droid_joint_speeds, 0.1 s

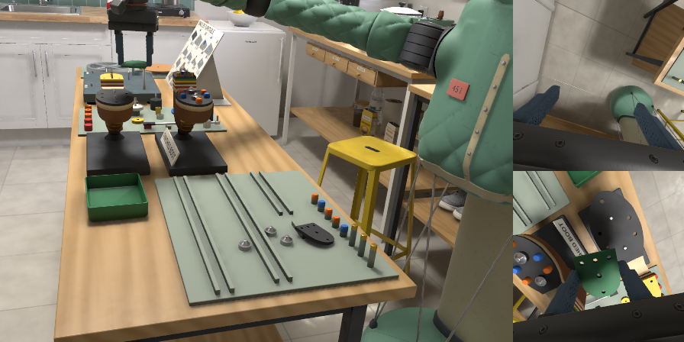R joints 106 56 -96 87 -81 97 -34, 840 -439 1063, -1 1 -100, 91 -41 -1, 57. L joints 4 110 11 114 114 -94 26, 564 563 1156, 0 0 -100, 0 -100 0, 110. Torso joints 570. Base. Camera 1142 788 1306, -44 -81 -39, -89 45 7

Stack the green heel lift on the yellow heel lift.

[-0.08, 0.05, 0.04, -0.41, -0.12, 0.07, -1.04, 0.55, 0.00, 0.00, 0.00, 0.00, 0.00, 0.00, 0.00, 0.00, -0.001, 0.000, 0.000, 0.00]
